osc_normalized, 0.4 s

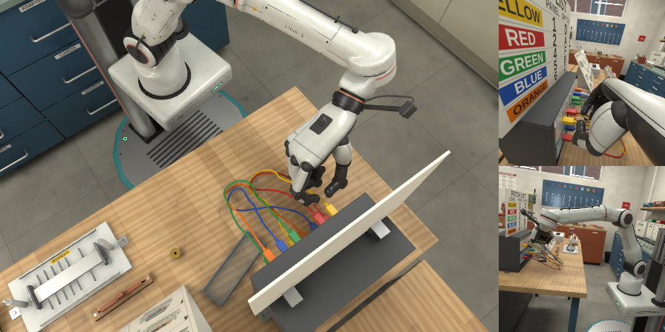R 728 -57 158, 43 -32 -85, -31 -93 20, 3, tips 24 49 155, 25 85 157, 9 62 105, -14 58 93, -30 56 85. Base. Camera 838 -335 955, -31 26 -91, 71 70 -4

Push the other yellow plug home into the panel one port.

[-0.345, 0.058, 0.334, 0.185, -0.040, 0.143, 0.83, -0.002, -0.010, 0.000, 0.001, 0.011, 0.000, 0.000, 0.000, 0.000, 0.000, 0.000, 0.000, 0.000, 0.000, 0.000, 0.000, 0.000, 0.000]
